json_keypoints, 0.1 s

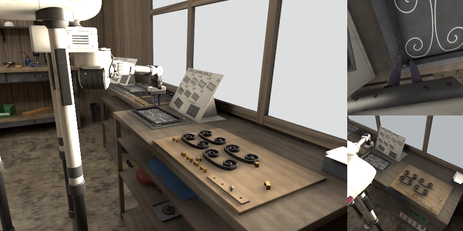R 732 475 34, 0 0 -100, -100 -1 0, 24. Base. Camera 34 -1001 434, 47 84 -28, 87 -49 1
{"arm": {"points": [731.5, 474.7, 153.5, 753.8, 474.8, 33.6, 710.1, 474.2, 33.5]}, "base": [0.0, 0.0, 0.000]}

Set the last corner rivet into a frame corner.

{"arm": {"points": [731.5, 474.6, 156.5, 753.8, 474.8, 36.6, 710.1, 474.2, 36.5]}}
